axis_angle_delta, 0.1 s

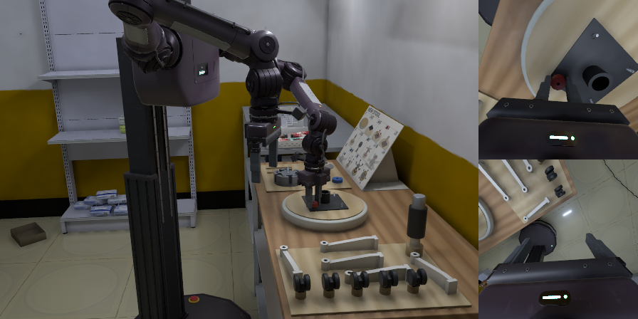R 442 -322 337, 0 0 -100, 0 -100 0, 110. L 452 133 69, 0 -1 -100, 53 85 -1, 29. Base. Camera 798 -1302 693, -38 88 -30, 92 39 -3

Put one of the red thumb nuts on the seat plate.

right position: 0.0 0.0 0.0; rotation: -0.80 -0.58 0.13 0.1
left position: 0.0 0.0 -0.1; rotation: 0.00 -0.01 -1.00 27.0; gripper: 0.0
base: 0.0 0.0 0.0
